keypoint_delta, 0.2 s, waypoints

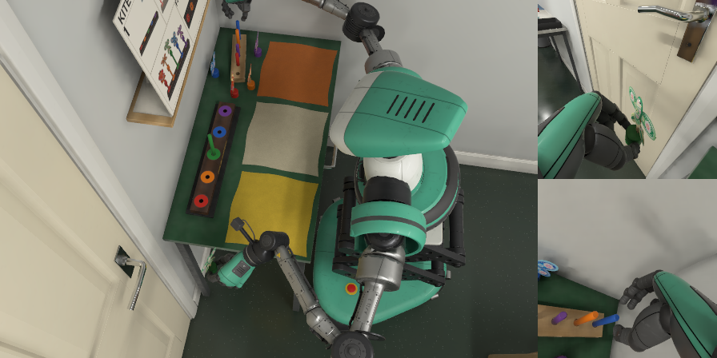R -141 1387 1326, 1 100 6, -92 -1 39, 31, tips 15 24 124, 24 69 125, 7 70 125, -10 40 66, -21 39 60. L -181 1410 430, -54 78 30, 49 1 87, 11, tips 15 -29 124, 15 -64 125, 6 -45 62, -10 -43 56, -22 -42 51. Base. Camera 2293, -2 89 45, 100 2 0

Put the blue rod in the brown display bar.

R500503500492501503507501497t500508499i500498500m500496499r500500497l500500498 L500500500495500491505500509t501488497i502513497m500500500r500500500l500500500 B500500500
